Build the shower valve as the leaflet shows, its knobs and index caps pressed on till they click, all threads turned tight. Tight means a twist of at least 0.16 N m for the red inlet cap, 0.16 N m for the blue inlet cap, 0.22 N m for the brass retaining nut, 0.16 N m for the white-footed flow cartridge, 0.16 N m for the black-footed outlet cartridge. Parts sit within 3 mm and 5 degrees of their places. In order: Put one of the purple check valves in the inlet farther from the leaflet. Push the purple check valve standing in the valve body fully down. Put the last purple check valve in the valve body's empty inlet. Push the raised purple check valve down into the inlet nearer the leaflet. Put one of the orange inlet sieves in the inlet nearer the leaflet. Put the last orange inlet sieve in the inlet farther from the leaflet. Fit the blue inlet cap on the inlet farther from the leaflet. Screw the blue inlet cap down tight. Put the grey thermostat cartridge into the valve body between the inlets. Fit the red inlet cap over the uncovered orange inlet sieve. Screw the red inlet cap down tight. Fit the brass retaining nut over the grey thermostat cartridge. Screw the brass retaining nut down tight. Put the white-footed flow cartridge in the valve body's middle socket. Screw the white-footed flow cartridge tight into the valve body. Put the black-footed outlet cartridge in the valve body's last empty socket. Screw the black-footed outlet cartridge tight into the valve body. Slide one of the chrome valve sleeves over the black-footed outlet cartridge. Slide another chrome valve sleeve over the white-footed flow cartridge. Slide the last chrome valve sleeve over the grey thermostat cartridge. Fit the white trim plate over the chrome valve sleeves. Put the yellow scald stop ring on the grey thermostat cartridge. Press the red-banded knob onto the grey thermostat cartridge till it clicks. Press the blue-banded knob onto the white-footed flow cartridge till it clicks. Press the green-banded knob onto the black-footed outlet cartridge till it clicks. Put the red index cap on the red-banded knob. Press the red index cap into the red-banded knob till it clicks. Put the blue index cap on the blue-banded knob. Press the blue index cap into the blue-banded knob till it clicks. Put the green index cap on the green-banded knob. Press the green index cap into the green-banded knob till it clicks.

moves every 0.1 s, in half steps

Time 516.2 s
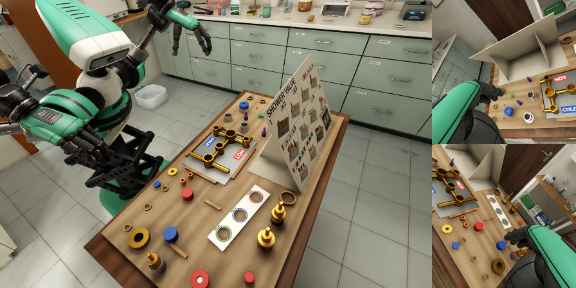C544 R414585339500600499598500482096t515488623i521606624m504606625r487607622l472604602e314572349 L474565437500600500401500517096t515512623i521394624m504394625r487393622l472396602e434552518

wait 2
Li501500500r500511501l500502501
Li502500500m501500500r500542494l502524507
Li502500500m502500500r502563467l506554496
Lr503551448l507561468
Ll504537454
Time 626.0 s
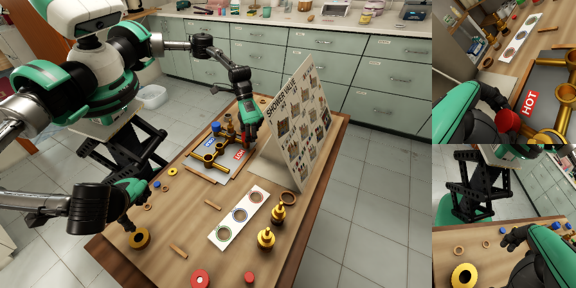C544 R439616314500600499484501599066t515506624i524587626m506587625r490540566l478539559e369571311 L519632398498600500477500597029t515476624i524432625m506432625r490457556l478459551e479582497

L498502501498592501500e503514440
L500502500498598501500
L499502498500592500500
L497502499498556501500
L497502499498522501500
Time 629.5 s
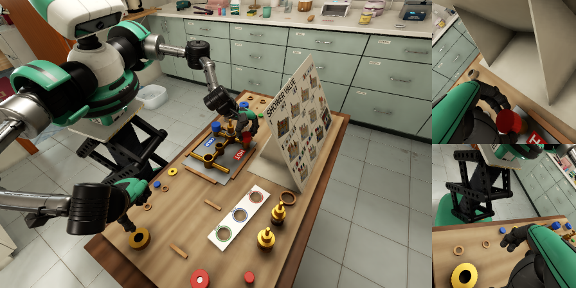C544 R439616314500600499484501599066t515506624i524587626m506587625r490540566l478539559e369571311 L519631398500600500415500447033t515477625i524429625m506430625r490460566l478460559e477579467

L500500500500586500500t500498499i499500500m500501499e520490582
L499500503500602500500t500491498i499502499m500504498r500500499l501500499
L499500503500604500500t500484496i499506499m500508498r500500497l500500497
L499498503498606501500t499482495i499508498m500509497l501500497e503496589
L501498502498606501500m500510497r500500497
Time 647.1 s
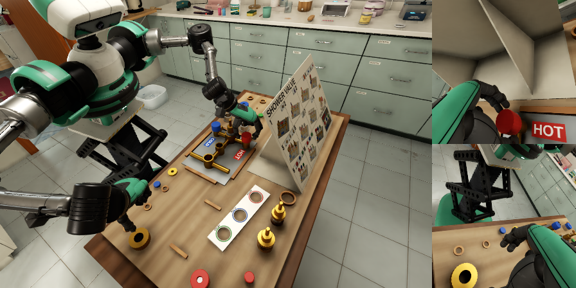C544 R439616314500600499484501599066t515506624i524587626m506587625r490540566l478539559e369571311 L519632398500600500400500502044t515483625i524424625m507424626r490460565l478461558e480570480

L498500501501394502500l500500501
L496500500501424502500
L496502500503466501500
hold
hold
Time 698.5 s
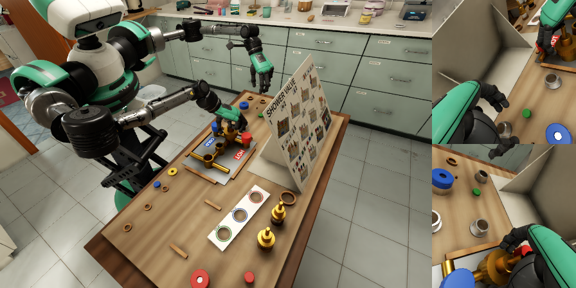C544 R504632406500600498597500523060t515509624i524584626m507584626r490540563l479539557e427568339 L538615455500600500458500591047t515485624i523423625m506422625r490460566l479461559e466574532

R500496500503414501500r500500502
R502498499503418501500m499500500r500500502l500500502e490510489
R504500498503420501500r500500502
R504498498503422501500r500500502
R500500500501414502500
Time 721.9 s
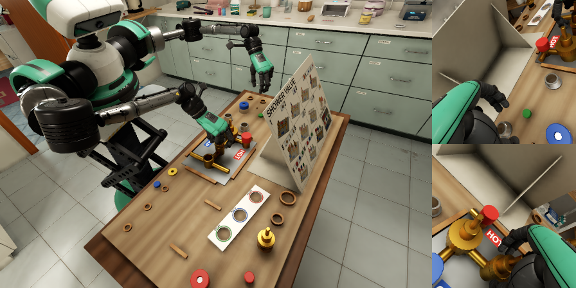C544 R493632390499600499595500470044t515517624i524576626m506576625r490541562l478540555e421560334 L538615455500600500458500591047t515485624i523423625m506422625r490460566l479461559e466573532

R497500499502400499500t500501500r500500504l501498504e440500446
R497500499502404499500r500500502
R502498499500412500500r500500502l501499503
R504500498502420499500r500500502
R504498498502426499500
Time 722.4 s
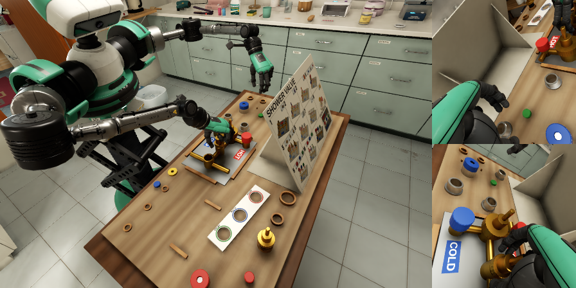C544 R493632390500600499587500549044t515518624i524576626m506576625r490540566l479539559e411560325 L537615455501600500458500591047t515485624i523423625m506422625r490460566l479461559e466573532

R503498496502428499500
R502498499500428500500e506552499
R500500500500426500500e514574506
R500502500500414500500
R499502498500402500500
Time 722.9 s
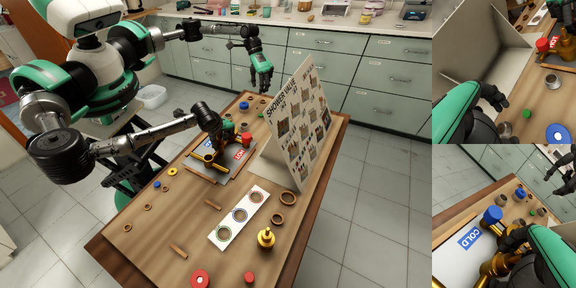C544 R493633389500600499542501591044t515517624i524576626m506576625r490540566l479539559e414574326 L537615455501600500458500591047t515485624i523423625m506422625r490460566l479461559e466573532

R500498500500396500500
R500498500500400500500
R499498503500432500500
hold
R499500498
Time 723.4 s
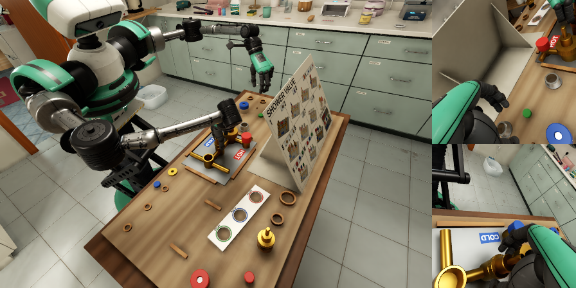C544 R493632390500600500476500597044t515517624i524576626m506576625r490540566l479539559e426579338 L538615455501600500458500591047t515485624i523423625m506422625r490460566l479461559e466573532

hold
hold
hold
hold
R502500499
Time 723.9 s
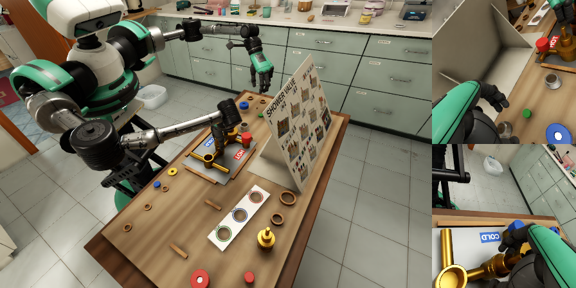C544 R493632389500600499476501597044t515517624i524576626m506576625r490540566l479539559e426579338 L537615455500600500458500591047t515485624i523423625m506422625r490460566l479461559e466573532

hold
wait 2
R498500501t500505500i500495500m500495500
hold
Ri500495500
R498500501500508500500t500504500i500494500m500496500
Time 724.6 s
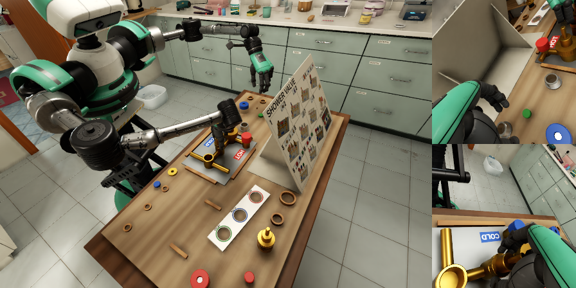C544 R493633389500600499476501597035t515521624i524572626m506572625r490540566l479539559e426579339 L537615455501600500458500591047t515485624i523423625m506422625r490460566l479461559e466573532

R498500501500542500500t500499500m500496500
R498500501500580500500i500499500m500495500e447488442
R499498498500600500500t501501500i500498500m500501500
R499498498499602498500t501509499i499495499m500498499r500500499
R499498498501596497500t501516497i499491498m500494498r500500497l501500498
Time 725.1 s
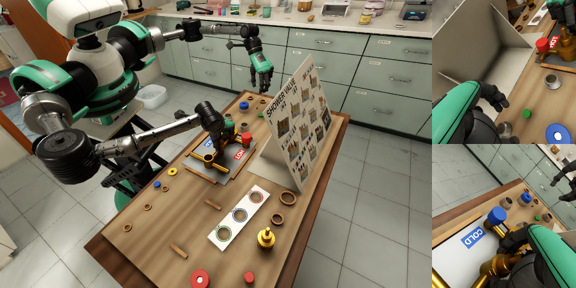C544 R493633389500600498542502591033t515522624i524569626m506570625r490540566l479539559e414575327 L537615455501600500458500591047t515485624i523423625m506422625r490460566l479461559e466573532

R500498500502588499500t502520495i498489497m500490497e467460476
R500498500502582499500r500500497l501500497
R500498500502578499500i498488497m499490497r500500497l501500497e490494494
R500498500502578499500r500500497e500528500
R500498500500588500500r500500497l500500498
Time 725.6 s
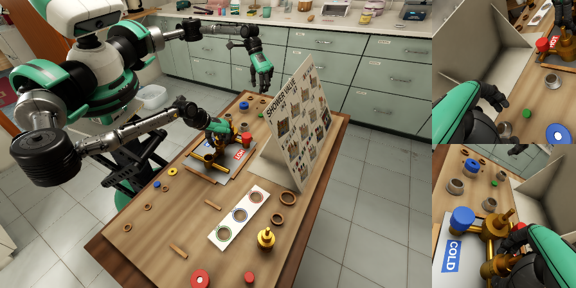C544 R493633390500600500589500545030t514523624i524569626m506569625r490540562l479539556e409572323 L537615455500600500458500591047t515485624i523423625m506422625r490460566l479461559e466573532

R500498500500598500500r500500497l500500498
R500498500500606500500
R500498500500608500500r500501497l500501498
R500498500500606500500e567502564
R500498500498606501500e569496572
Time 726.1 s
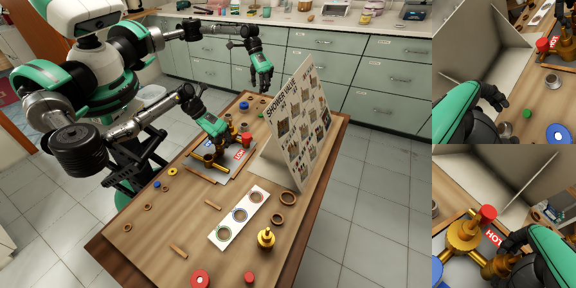C544 R493633390500600501586500448030t514523624i524568626m506569625r490541557l479540552e421575333 L538615455501600500458500591047t515485624i523423625m506422625r490460566l479461559e466573532

R500498500498608501500
R500498500498608501500r500501499l500501499e559492582
R498498501499606503500e553458585
R498498501499604503500e543442583
R498498501499576503500r499501499l500501500e527460560
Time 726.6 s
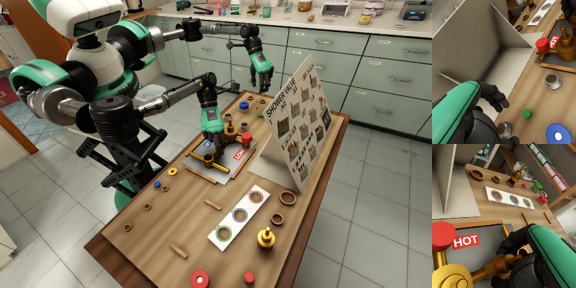C544 R493633389501600500515500401030t514523624i524568626m506568625r490542556l478541551e436569354 L537615455501600500458500591047t515485624i523423625m506422625r490460566l479461559e466573532

R499496503498534501500
R498496501500508500500
hold
Rt503515497i499491498m500493498r500501500
R499496503501500502500t501507499i500496499m500497499
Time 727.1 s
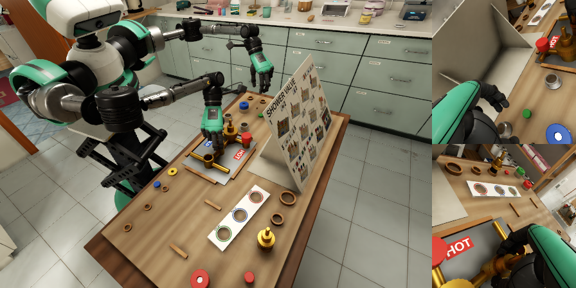C544 R493633389501600500491500400030t514523624i524568626m506569625r490542556l478542551e437567357 L538615455500600500458500591047t515485624i523423625m506422625r490460566l479461559e466573532

R498496501501498502500t499500500i499500500m500501500r500499500
R500496500501468502500t500499500i500501500r500499500
R500496500500428500500t500498500i500501500m500501500
R498498501500404500500t500498500i500502500m500502500e466468439
R498500501502396499500t500496500i500504500m500503500
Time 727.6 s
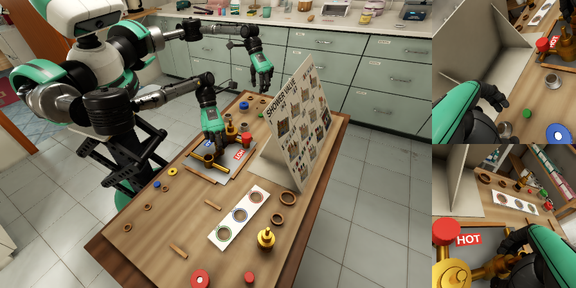C544 R493632390500600500534500406035t514520624i524571626m506571626r490542556l478542551e433563350 L537615455500600500458500591047t515485624i523423625m506422625r490460566l479461559e466573532

R498500501502396499500t500496500i500507500m500506500r500500503l501498502e448474426
R497500499500396500500t501498500i500505500m500504500r500499504l500499503
R500500500500396500500i500502499r500499507l501498506
R500500500502394499500m501500499e437498436
R499500498502394499500r500499504l500500503
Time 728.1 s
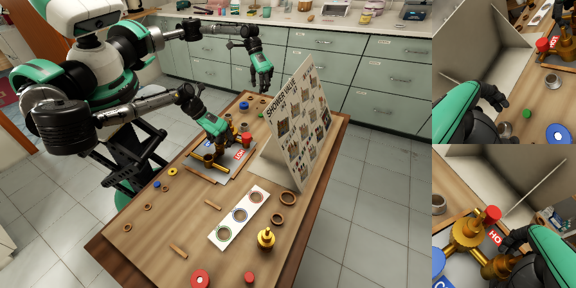C544 R493632390499600500597501475044t515517624i524576625m506576626r490541563l479539557e419559332 L537615455500600500458500591047t515485624i523423625m506422625r490460566l479461559e466573532

R497500499503396501500r500500502l500500502e449494459
R499500498503406501500r500500502l500500502e467492476
R503498496502420499500
R504498498504430498500
R503496501504430498500
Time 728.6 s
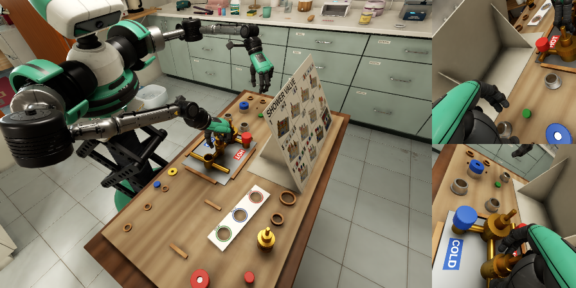C544 R493632390499600500584501554043t515517624i524576625m507576625r490540566l478539559e411560325 L537615455501600500458500591047t515485624i523423625m506422625r490460566l479461559e466573532

R500500500502428499500e504562495
R501500497500426500500e513582504
R500502496500416500500
R499500498500404500500
R499500503502396499500
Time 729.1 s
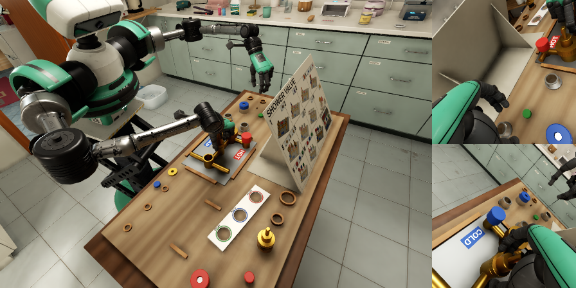C544 R493633389499600500526501596043t515517624i524576625m507576625r490540566l478539559e416576329 L537615455501600500458500591047t515485624i523423625m506422625r490460566l479461559e466573532

R499498503502396499500
R501500502501428497500
R500500500499470498500
Re505490504
hold
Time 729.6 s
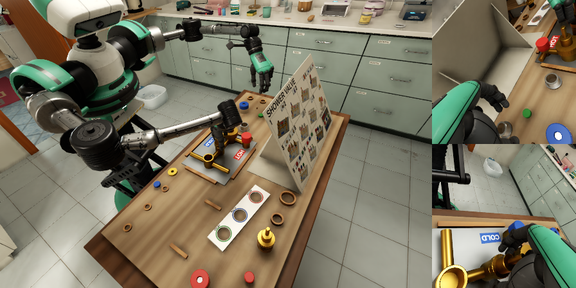C544 R493633389500600501475499597043t515517624i524576625m507576625r490540566l478539559e426578338 L538615455501600500458500591047t515485624i523423625m506422625r490460566l479461559e466573532

hold
R501502502t500502500i500499500m500499500
R501502502498502501500t500505500i500495500m500496500
R501502502497502499500t500505500
R501500502497508499500t500505500i500496500m500496500
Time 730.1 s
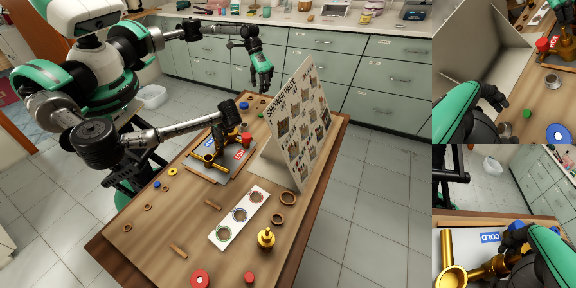C544 R493633389500600499476501597037t515521624i524572625m507573625r490540566l478539559e426578339 L538615455500600500458500591047t515485624i523423625m506422625r490460566l479461559e466573532

R500500500499542498500t500499500i500496500m500496500
R500500500500580500500t500499500i500496500m500496500
R497498499500600500500i500499500m500496500e438480438
R499498498501604497500i500501500m500496500
R500498500501596497500t501505500i499498500m500499500
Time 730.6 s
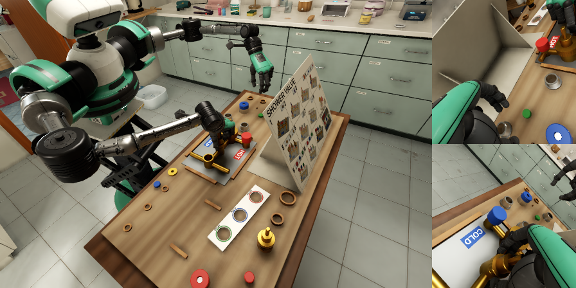C544 R493633389500600498542502591035t515520625i524570625m507569625r490540566l478539559e414574327 L537615455500600500458500591047t515485624i523423625m506422625r490460566l479461559e466573532

R500498500502584499500t501512498i499494499m499496498r500500498l501500498e470458477
R500498500502578499500t501519496i499491498m499492497r500500497
R498498501499578498500t502519495i499491498m499491497l501500497e490478494
R498498501500578500500t502520495i499490497m500491497r500500497
R501498502500586500500m500490497r500500497l501500498
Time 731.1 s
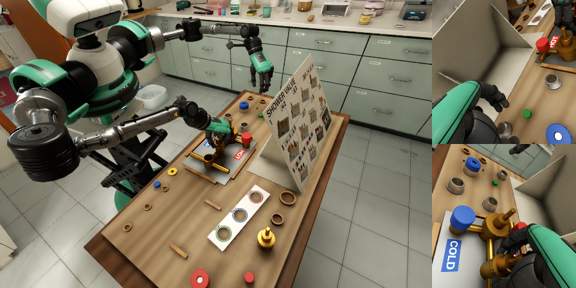C544 R493633390500600499589501545030t513523624i524568625m506568625r490540563l479539557e410567324 L537615455501600500458500591047t515485624i523423625m506422625r490460566l479461559e466573532

R501498502499594498500t504518496l501500498
R501498502499600498500i498490498r500500497l500500498e546500537
R501498502500604500500
R501498502500606500500t504519495r500501497l500500498e566504562
R501498502498608501500
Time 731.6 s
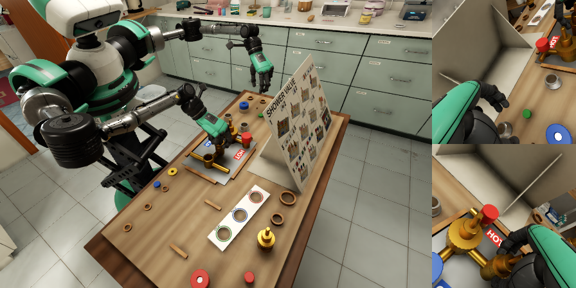C544 R493633389500600500587500451030t513522624i524568625m506568625r490540559l479539554e422568334 L537615455501600500458500591047t515485624i523423625m506422625r490460566l479461559e466573532

R501498502498608501500
R499498503498606501500t505520495m500491497r500501498l500501499e556508581
R499498503498606501500e551488584
R499498503498606501500e544478585
R500498504498584501500r499501499l500501499e531478567
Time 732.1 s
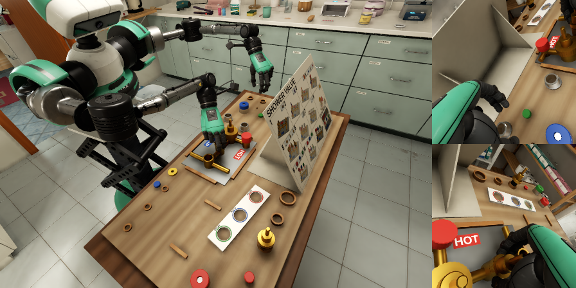C544 R493633389501600499519499402030t513522624i524567625m506568625r490542556l478540552e436568354 L537615455501600500458500591047t515485624i523423625m506422625r490460566l479461559e466573532

R502496504501542502500
R502496504501512502500
hold
hold
R500500500500500500500t507519495r500501500
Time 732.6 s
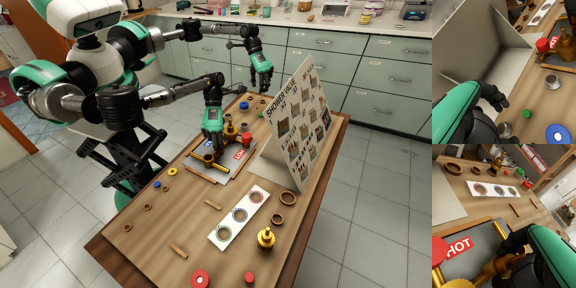C544 R493633389500600499491499400030t513523624i524568626m506568625r490542556l478541551e437566358 L537614455501600500458500591047t515485624i523423625m506422625r490460566l479461559e466573532

hold
hold
hold
R504498503t503512498i499494498m500494498
R502498504501492502500t500502500i500499500m500499500
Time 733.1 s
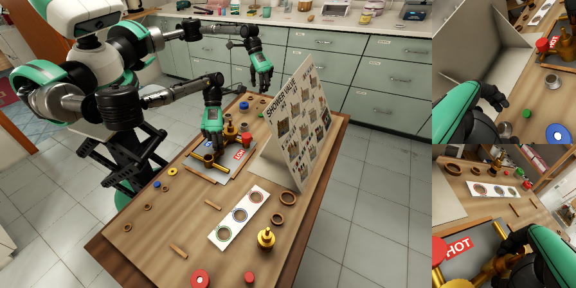C544 R493633389501600498491499400030t514523624i524568626m506568625r490543556l478541551e437566358 L537615455501600500458500591047t515485624i523423625m506422625r490460566l479461559e466573532

R502498504501458502500t500499500i500501500m500501500
R504498503502420504500t500498500i500501500m500501500
R501498502502398504500t501498500i500502500m500501500e465468437
R498500501501394502500t500498500i500503500m500502500
R496500500500396500500t500495500i500507500m500506499r500498502l500499501e450476429
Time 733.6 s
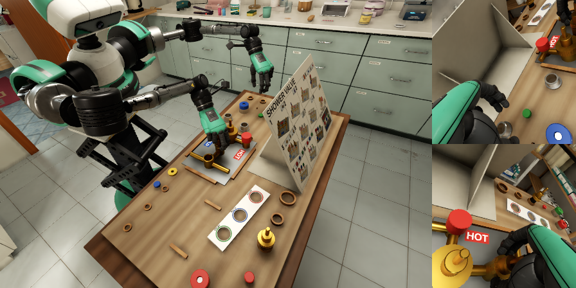C544 R494633390500600500556500417036t514520624i524571626m506571626r490543556l478541551e431561345 L538615455500600500458500591047t515485624i523423625m506422625r490460566l479461559e466573532

R497500499500396500500t501496500r500497504l500499503
R498498501501396502500t501498500r500498507l501497504e440492432
R497500499501396502500i500501500m500501500l501499505
R499498498500394500500t500501500r500499503e441496447
R499500498501396502500r500500502e455488465
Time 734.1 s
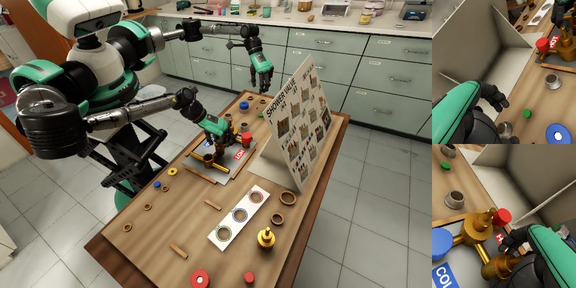C544 R493633390499600499599501490045t515517624i524577626m506577625r490540563l478539556e415559329 L537615455500600500458500591047t515485624i523423625m506422625r490460566l479461559e466573532

R501498497503410501500r500500502l500500502
R502500499503424501500r500500502e485502488
R502500499503430501500r500500502l500500502
R504498498502430499500l501500501e501542493
R502498499502428499500e506574495
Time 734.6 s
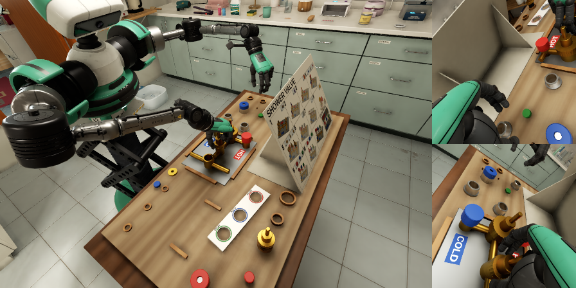C544 R493633390500600499579501562044t515517624i524577626m506577625r490540566l478539559e412561325 L537615455501600500458500591047t515485624i523423625m506422625r490460566l479461559e466573532

R500500500500424500500e513586504
R499500498500412500500
R499500498500400500500
R500500500500394500500
R501500502500404500500e565512568
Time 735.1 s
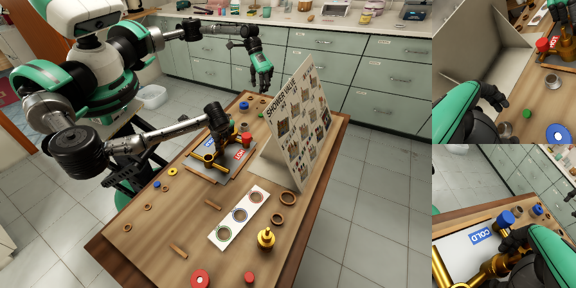C544 R493633389500600499501501600044t515517624i524577626m506577625r490540566l479539559e421577333 L537615455501600500458500591047t515485624i523423625m506422625r490460566l479461559e466573532

R499500503500442500500
R500498500498478501500
hold
hold
hold
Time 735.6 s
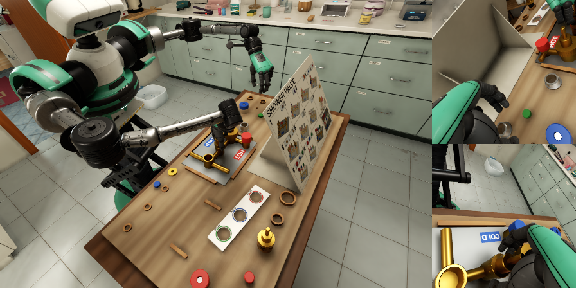C544 R493633389500600499475501597044t515517624i524577626m506577625r490540566l479539559e426577339 L537615455501600500458500591047t515485624i523423625m506422625r490460566l479461559e466573532

Ri500498500
R500500500499502498500t500505500i500494500m500495500
hold
R497500499500502500500t500505500i500494500m500495500
R498500501500508500500t500504500i500494500m500495500
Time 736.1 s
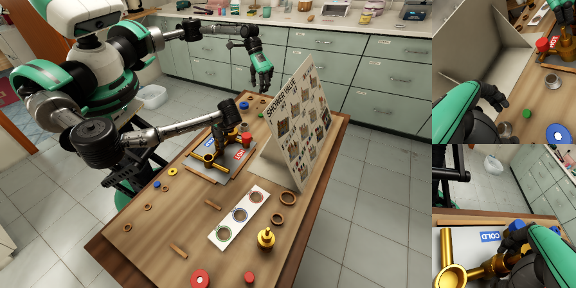C544 R493633389500600499476501597035t515521624i524571626m506572625r490540566l479539559e426577339 L537615455501600500458500591047t515485624i523423625m506422625r490460566l479461559e466573532

R500500500500542500500t500499500i500498500m500495500
R500500500500580500500m501495500e447488442
R497500499500600500500m501495500
R499498498501604497500t501509499i499494499m500498499
R500498500501596497500t502516497i499491498m499494497r500500497l500500498e454460463
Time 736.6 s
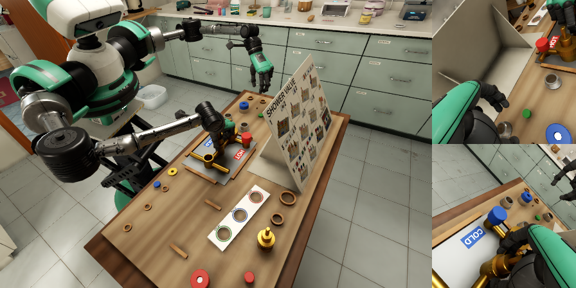C544 R493633390500600498542502591033t514520624i524569626m507568626r490540566l479539559e415574327 L537615455500600500458500591047t515485624i523423625m506422625r490460566l479461559e466573532

R498498501502584499500t502521495i499488497m499491496
R498498501502578499500t503520495r500500497l501500497
R498498501500578500500m500491497r500500497
R498498501499578498500i498489497l501501498e504488503
R499498503499584498500r500500497l500500498
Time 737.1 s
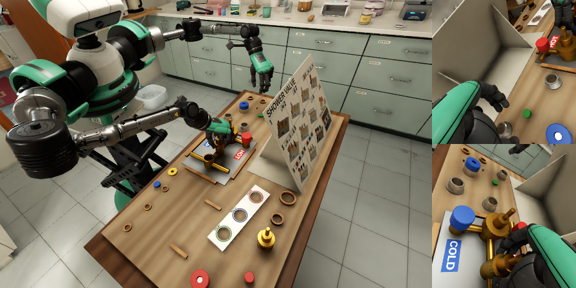C544 R493633390499600499589501545030t513523624i525568626m506568625r490540562l479539556e410565324 L538615455500600500458500591047t515485624i523423625m506422625r490460566l479461559e466573532

R499498503500594500500
R501498502500602500500t505519496r500501497l500500498e546500537
R501498502499604498500
R501498502497606499500e567504564
R500498504498606501500t505520495r500501498l500501498
